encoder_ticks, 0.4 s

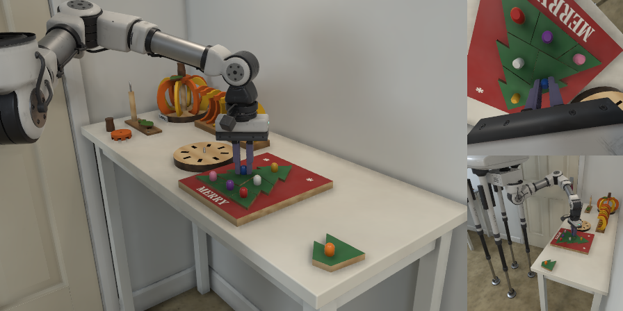R joints -67 105 101 114 80 74 -102, 684 93 39, 0 0 -100, -85 53 0, 15. Torso joints 607. Base. Camera 285 -759 450, 37 85 -38, 91 -42 -4
1285,3241,3196,3340,2962,2893,890,15,607,0,0,2048

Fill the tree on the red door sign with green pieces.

1286,3239,3199,3340,2965,2891,890,32,607,0,0,2048
